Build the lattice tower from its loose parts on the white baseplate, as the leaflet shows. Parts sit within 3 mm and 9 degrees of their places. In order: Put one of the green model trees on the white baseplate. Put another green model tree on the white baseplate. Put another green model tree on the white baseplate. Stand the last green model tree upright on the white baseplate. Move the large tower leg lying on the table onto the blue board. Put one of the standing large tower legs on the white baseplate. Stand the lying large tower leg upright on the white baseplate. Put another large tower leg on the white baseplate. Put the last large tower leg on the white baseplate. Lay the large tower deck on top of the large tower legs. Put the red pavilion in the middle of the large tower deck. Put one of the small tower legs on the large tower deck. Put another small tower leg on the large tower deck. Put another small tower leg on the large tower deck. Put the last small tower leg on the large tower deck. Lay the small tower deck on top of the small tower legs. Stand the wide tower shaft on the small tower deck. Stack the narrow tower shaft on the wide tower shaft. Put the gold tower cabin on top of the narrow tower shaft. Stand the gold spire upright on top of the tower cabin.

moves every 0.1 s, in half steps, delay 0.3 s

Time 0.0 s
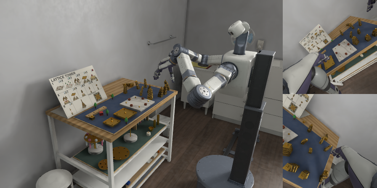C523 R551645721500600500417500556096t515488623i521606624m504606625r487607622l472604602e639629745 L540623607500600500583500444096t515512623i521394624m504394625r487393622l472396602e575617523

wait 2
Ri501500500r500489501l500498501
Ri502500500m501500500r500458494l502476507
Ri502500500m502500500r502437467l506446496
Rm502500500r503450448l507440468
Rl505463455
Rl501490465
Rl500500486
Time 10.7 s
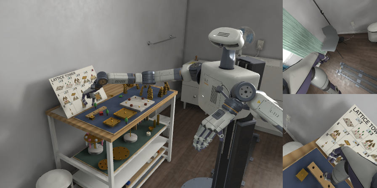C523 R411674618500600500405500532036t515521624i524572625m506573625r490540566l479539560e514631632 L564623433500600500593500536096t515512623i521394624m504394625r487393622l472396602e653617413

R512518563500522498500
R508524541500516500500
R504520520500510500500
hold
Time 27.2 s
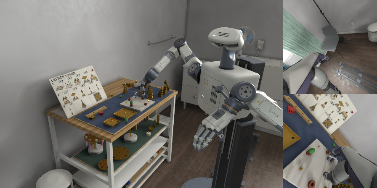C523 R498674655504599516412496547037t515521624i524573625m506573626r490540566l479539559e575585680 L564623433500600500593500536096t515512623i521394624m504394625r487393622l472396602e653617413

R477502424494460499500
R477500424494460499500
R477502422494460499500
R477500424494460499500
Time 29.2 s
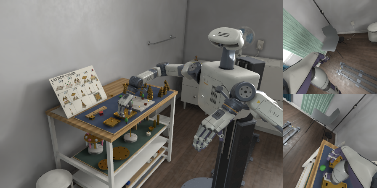C523 R476678585500600500430500429037t515521624i524573625m506573626r490540566l478539559e543626669 L564623432500600500593500536096t515512623i521394624m504394625r487393622l472396602e653617413

R500518502e500498500
R502534502
R502542502
R502538500t500504500i500495500m500495500
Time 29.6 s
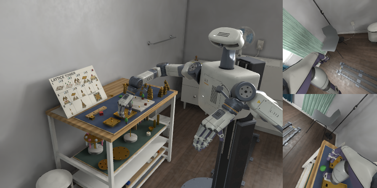C523 R476678585500600500430500429037t515521624i524573625m506573626r490540566l478539559e543626668 L564623433500600500593500536096t515512623i521394624m504394625r487393622l472396602e653617413

R500530500
R500522500t500504500
R500512500
Rt501507499i499496499m500496499r500500498l500500499
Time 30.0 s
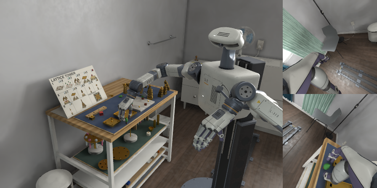C523 R477686585500600500430500429032t515523624i524570626m506570626r490540566l478539559e543627668 L564623433500600500593500536096t515512623i521394624m504394625r487393622l472396602e653617413

Rt500501500i500498500m500498500r500500499l501500500
Rt500505499i500496499m500496499r500500498l501500499
Rt500502500i500496500m500496500r500500501l500500501
Rt500502501m500496500
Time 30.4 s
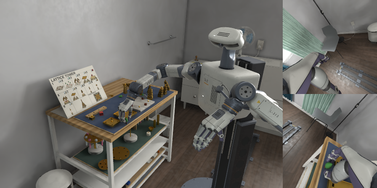C523 R477688585500600500430500429023t515528624i523566625m506566625r490540565l478539559e543628668 L564623433500600500593500536096t515512623i521394624m504394625r487393622l472396602e653617413

Rt500501501i500497501m500496501
Rt500498500i500502500m500496500
Rt500498500m500495500
Rt500507498i500497499m500498498r500500499l501500499
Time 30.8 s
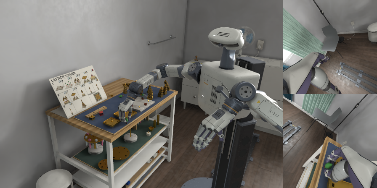C523 R477688585500600500430500429017t515530624i524562625m506562625r490540566l478539560e543628668 L564623433500600500593500536096t515512623i521394624m504394625r487393622l472396602e653617413

Rt501514497i499493499m500498498r500500497l501500497
R500498500t500511498i500495499m500499499
R500484500t500508498m500497499r500500497l501500497
R502468502500498500500t500509498i499495499m500495498r500500497l501501497
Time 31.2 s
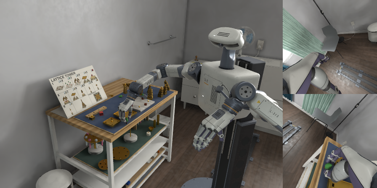C523 R477688585500600500430500429016t515530624i524562625m506560625r490540566l479539559e543628668 L564623433500600500593500536096t515512623i521394624m504394625r487393622l472396602e653617413

R507448515500492500500t501510497i499494498m500494497
R517440534500484500500r500500497l500500498
R530452563500472500500t501511497i499493498m500494498l500500498
R544472585500464500500r500501497l500500498
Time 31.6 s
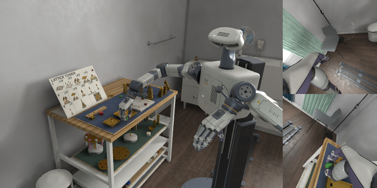C523 R477684586500600500431500428014t515532624i524562625m506560625r490540561l479540555e543627668 L564623433500600500593500536096t515512623i521394624m504394625r487393622l472396602e653617413

R549488599500460500500t501513496m500493498l500501498
R551490601500460500500t502515496i498492498m500493497r500501498
R549492599500460498500t502516495i498491497m500492496r500501498l500501499
R551492599500460498500l500501499
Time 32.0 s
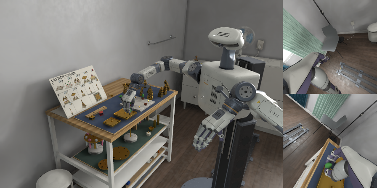C523 R482676596500600500443500418014t515532624i524561625m506560625r490540559l479540553e551615675 L564623432500600500593500536096t515512623i521394624m504394625r487393622l472396602e653617413

R551492601500458498500r499501499e549448511
R553492603500458500500m499493497r499502499e547460508
R551492601498458500500
R551494599500460498500
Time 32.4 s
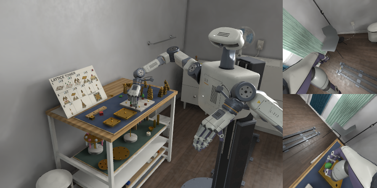C523 R493674618500600500470500405013t515532624i524561625m507559625r490542556l478541551e562599680 L564623432500600500593500536096t515512623i521394624m504394625r487393622l472396602e653618413

R549494597500460498500
R548498591500462498500
R537510574500468498500
R527522553502474498500
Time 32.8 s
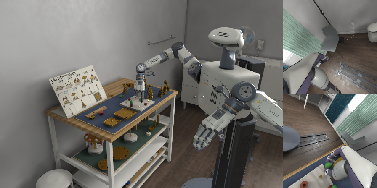C523 R502672635499600500494500400013t515532624i524561625m506559625r490543556l478541551e571592681 L564623433500600500593500536096t515512623i521394624m504394625r487393622l472396602e653617413

R514520525
R505510509502494498500t501511497i499494498m500496498
hold
R500500500
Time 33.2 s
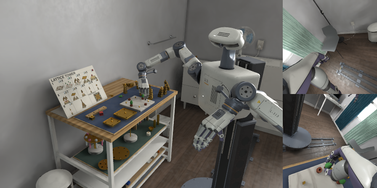C523 R510674650499600500517500402013t515532624i524561625m506559625r490543556l478541551e574591682 L564623433500600500593500536096t515512623i521394624m504394625r487393622l472396602e653617413

Ri499493498
R498506500
R498516502498500498500
R498526502496500498500
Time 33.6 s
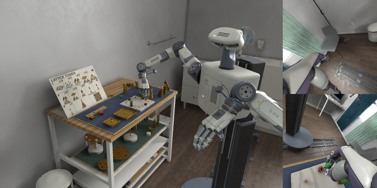C523 R510675650500600500518500402014t515532624i524561625m506560625r490543556l478541551e573591682 L564623432500600500593500536096t515512623i521394624m504394625r487393622l472396602e653617413

R498530502494500497500
R498526502
R498520502
R500516500
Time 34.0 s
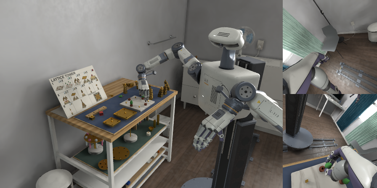C523 R510678651501600499518498402014t515532624i524561625m506560625r490543556l478541551e572593682 L564623433500600500593500536096t515512623i521394624m504394625r487393622l472396602e653617413

R500514500
R500516500
R498516500
R500512500
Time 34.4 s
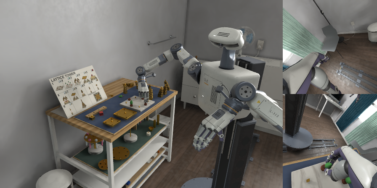C523 R510682651502600497518497402014t515532624i524561625m506560625r490543556l478541551e570595682 L564623433500600500593500536096t515512623i521394624m504394625r487393622l472396602e653617413

R500506500
Ri498492497
Rt501514496i498491497m500495498
Rt502515495m500494498
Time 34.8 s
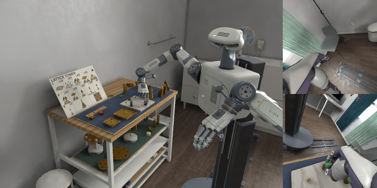C523 R510684651502600497518497402013t515532624i524561625m506560625r490543556l478541551e569596681 L564623433500600500593500536096t515512623i521394624m504394625r487393622l472396602e653617413

Rt501512496i499493497m500495498
R500502500t500504499i500498499m500498499
R500500500t500499500i500501500m500501500
Rt500497500i500503500m500503500
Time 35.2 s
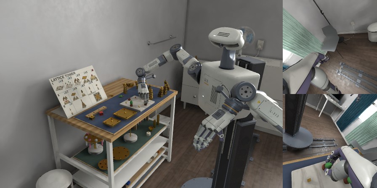C523 R510684651502600497518497402013t515532624i524561625m506560625r490543556l478541551e569596681 L564623432500600500593500536096t515512623i521394624m504394625r487393622l472396602e653617413

Rt500495500i500505500m500505500
Rt500491500i500509500m500511500r500498504l500500503
R500498500t500494500m500508500r500499503l500499503
R500484500i499504500r500498507l501498506
R500470500r500499504l501499503
